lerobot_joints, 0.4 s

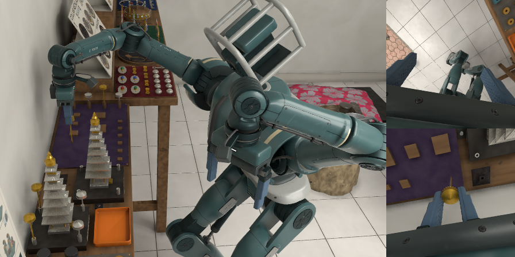R joints 120 41 -111 78 -68 94 -129, 525 -267 173, 0 0 -100, 29 96 0, 26. L joints 3 127 27 97 -49 109 -136, 323 382 337, 2 3 -100, 37 -93 -2, 110. Torso joints 266. Base. Camera 728 939 923, -40 -74 -55, -90 44 6
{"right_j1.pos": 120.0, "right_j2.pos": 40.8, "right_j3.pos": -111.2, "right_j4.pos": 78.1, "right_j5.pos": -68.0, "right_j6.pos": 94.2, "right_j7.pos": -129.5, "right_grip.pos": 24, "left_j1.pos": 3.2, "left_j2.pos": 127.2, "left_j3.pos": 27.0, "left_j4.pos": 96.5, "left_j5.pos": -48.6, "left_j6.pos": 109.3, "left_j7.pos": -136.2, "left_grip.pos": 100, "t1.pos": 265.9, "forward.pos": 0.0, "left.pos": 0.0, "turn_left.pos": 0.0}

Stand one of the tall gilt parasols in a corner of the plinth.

{"right_j1.pos": 116.7, "right_j2.pos": 25.7, "right_j3.pos": -107.9, "right_j4.pos": 68.7, "right_j5.pos": -66.0, "right_j6.pos": 93.6, "right_j7.pos": -127.1, "right_grip.pos": 0, "left_j1.pos": 3.2, "left_j2.pos": 127.2, "left_j3.pos": 27.0, "left_j4.pos": 96.5, "left_j5.pos": -48.6, "left_j6.pos": 109.3, "left_j7.pos": -136.2, "left_grip.pos": 100, "t1.pos": 265.8, "forward.pos": -0.1, "left.pos": 0.0, "turn_left.pos": 0.0}
